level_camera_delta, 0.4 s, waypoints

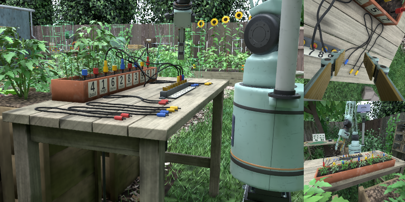R 152 43 1656, 3 89 45, 6 -45 89, 58. Camera 228, 0 18 98, 100 -1 0

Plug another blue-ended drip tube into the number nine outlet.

R543542513479532463500
